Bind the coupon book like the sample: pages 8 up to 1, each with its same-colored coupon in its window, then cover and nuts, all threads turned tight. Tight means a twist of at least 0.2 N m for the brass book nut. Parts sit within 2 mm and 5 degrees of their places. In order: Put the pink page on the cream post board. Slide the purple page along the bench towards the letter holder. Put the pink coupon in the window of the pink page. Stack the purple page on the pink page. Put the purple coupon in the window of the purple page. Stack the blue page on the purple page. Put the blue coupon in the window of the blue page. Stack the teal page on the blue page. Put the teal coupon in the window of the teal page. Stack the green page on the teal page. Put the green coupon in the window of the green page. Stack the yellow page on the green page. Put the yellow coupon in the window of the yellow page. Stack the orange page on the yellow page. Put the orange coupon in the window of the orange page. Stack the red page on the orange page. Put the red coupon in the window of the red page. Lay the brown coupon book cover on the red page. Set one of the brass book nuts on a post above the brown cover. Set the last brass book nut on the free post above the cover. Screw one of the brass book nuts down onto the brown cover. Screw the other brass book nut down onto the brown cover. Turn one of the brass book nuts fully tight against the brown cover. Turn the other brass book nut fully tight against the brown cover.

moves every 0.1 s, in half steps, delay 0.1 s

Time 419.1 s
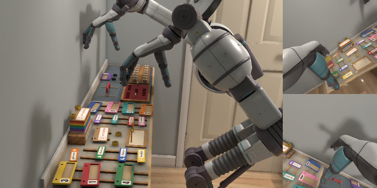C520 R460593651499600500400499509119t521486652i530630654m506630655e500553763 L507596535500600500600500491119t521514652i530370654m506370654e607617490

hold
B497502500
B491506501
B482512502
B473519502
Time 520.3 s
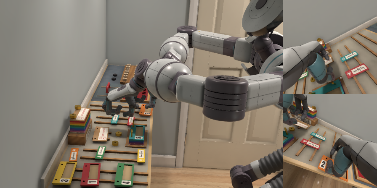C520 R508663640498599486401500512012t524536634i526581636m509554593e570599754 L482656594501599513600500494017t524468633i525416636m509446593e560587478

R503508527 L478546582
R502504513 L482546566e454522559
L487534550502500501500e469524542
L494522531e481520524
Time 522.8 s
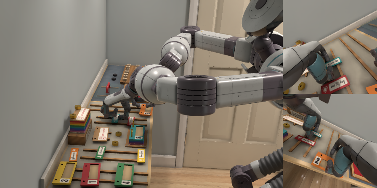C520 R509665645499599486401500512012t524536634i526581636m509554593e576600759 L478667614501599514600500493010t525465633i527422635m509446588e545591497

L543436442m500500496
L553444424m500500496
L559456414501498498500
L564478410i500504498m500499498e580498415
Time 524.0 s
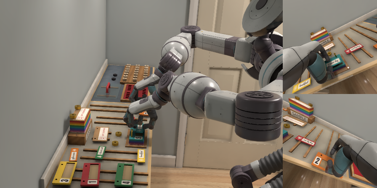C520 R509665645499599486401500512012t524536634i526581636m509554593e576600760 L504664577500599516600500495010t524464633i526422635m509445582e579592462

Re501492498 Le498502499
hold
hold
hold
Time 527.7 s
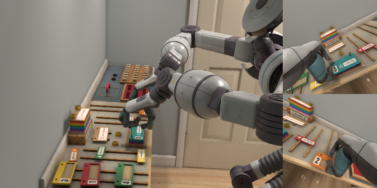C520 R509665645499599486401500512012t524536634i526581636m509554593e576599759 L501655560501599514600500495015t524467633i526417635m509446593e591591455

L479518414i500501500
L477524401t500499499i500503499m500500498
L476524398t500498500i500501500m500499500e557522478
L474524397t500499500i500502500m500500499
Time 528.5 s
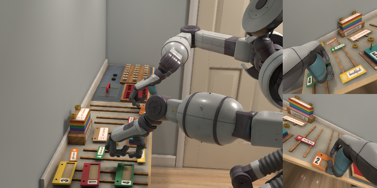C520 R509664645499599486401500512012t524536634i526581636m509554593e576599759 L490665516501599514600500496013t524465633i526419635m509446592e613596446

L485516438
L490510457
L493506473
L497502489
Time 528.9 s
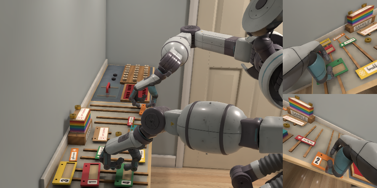C520 R509665645499599486401500512012t524536634i526581636m509554593e575600759 L488667506501599514600500496013t524465633i526419635m509446593e616597445

hold
L500500500
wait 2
L500508500
L502516501
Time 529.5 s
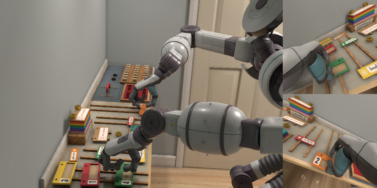C520 R509665645499599486401500512012t524536634i526581636m509554593e575599759 L487668505500599514600500496013t524465633i526419635m509446593e616597445

L502518501
L500512500t500499501i500502500
L500506500t500495500i500505500
hold
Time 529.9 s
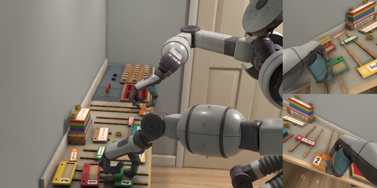C520 R509665645499599486401500512012t524536634i526581636m509554593e575599759 L488670505500599514600500496012t524465633i526419636m509446593e615597445

Li500505500
Li501505500
Lt500503500i500501499
Lt501500499i501503498m500500498
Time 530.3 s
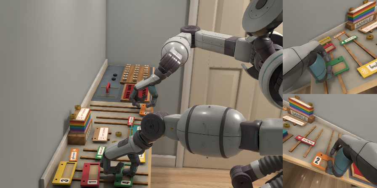C520 R509665645499599486401500512012t524536634i526581636m509554593e575599759 L488670505500599514600500496007t524462633i527425636m509446593e616597445

Lt501496498i501505497m500501496
L500498500t501493497i501507497
L500488507m500500496
L503476518m500500496
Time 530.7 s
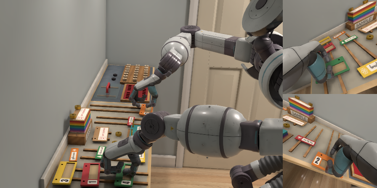C520 R509665645499599486401500512012t524536634i526581636m509554593e575599759 L488670505500599514600500496006t524462633i527425635m509446589e616597445

L507470543m500500496
L509470568m500500496e477496508
L510468587m500500496e468496511
L512468595e460494514
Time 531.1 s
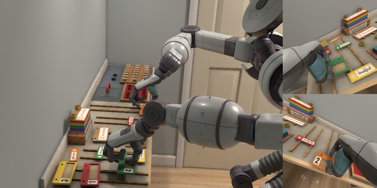C520 R509665645499599486401500512012t524536634i526581636m509554593e575600759 L489664516500599514600500496006t524462633i527425635m509446584e613596446

L514468596m500500496
L514470596
L513472598500502500500
L512476599m500498499
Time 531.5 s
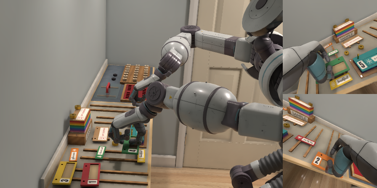C520 R509665645499599486401500512012t524536634i526581636m509554593e575599759 L492657538500599514600500496007t524462633i527425635m509446580e604594449

Re500498500 L513486600e437486528
L513492600e435490532
L513496598e433488535
L511498592e434486538
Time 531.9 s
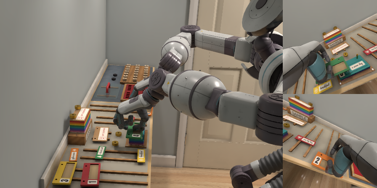C520 R509664645499599486401500512012t524536634i526581636m509554593e575599759 L495654562500599514600500495007t524462633i527425635m509444579e587590457

L511502576e446490533
L506502557e459492527
Re500504500 L505504535e475498520
L503508518
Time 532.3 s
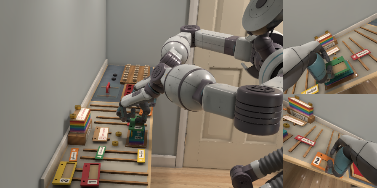C520 R509664645498599486401500512012t524536634i526581636m509554593e575599759 L497654575500599514600500495007t524462633i527425635m509444579e577588464

L500506507
hold
L502500501
hold
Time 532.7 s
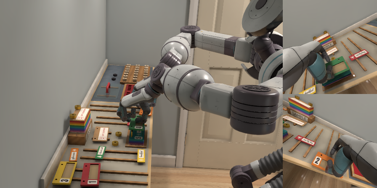C520 R509665645499599486401500512012t524536634i526581636m509554593e575600759 L497655576501599514600500495007t524462633i527425635m509444579e576588464

hold
hold
L498506499501498498500
L498508499499496497500
L498508499498496499500
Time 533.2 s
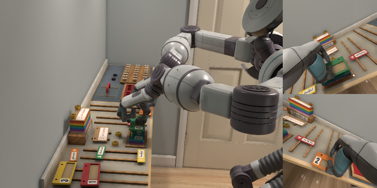C520 R509665645499599486401500512012t524536634i526581636m509554593e575600759 L497656576501599514600499496007t524462633i527425635m509444579e576588464

L498506499
L502504501
L504502500
L504502500
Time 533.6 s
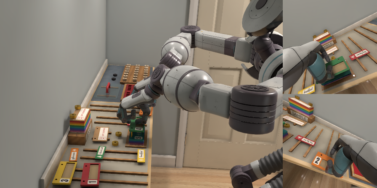C520 R509665645499599486401500512012t524536634i526581636m509554593e575600759 L497657576501599514600499497008t524462633i527425635m509444579e575588465

L503502499
L500504500
L498506499
L498506499
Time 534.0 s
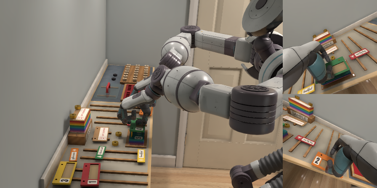C520 R509665645499599486401500512012t524536634i526581636m509554593e575600759 L497657576501599514600499497007t524462633i527425635m509444579e576589465

L500502500
hold
hold
L500516500
L500530500
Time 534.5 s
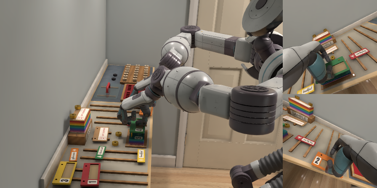C520 R509665645499599486401500512012t524536634i526581636m509554593e575600759 L497658576501599514600499497007t524462633i527425635m509444579e575589465

L498534499
L498526499t500494498i501505498
L500514500t500498499i500502499
Lt500501500i500499500
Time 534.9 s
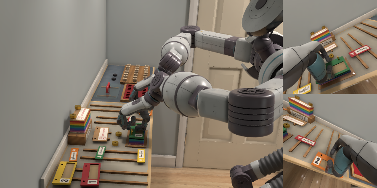C520 R509665645499599486401500512012t524536634i526581636m509554593e575600759 L497664576501599513600499497007t524462633i527425635m509444579e575591465

hold
L500496500t500502500i500498500
L500480500t500503500i499496500m500501503e504498498
L499462497t500501500m500501508e507490495
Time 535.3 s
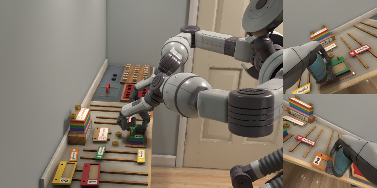C520 R509665645499599486401500512012t524536634i526581636m509554593e575600759 L497665576501599514600499497009t524463633i527424635m509444579e575591465

L488454484t500503500i499494500m500502509e510488494
L475458467t500503500i499494500m500501509
L458474445500502500500m500500506
L441490426500504500500m500499504
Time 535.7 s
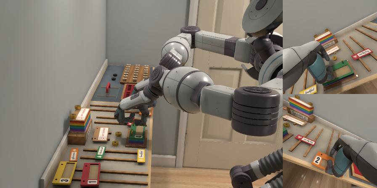C520 R509665645499599486401500512012t524536634i526581636m509554593e575600760 L493655571501599513600499497015t524467633i526417635m509446589e579588462

L436512414500506500500
L434524415502506501500
L437536417m500500501e519520488
L440544424501502503500e508526493
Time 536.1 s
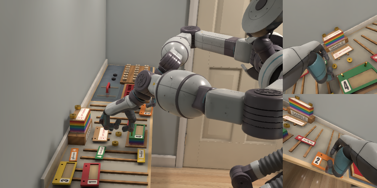C520 R509665645499599486401500512012t524536634i526581636m509554593e575600760 L481657555502599514600499493017t524468633i525416635m509445592e583589459

L451542437
L464536451
L474520469
L486514480
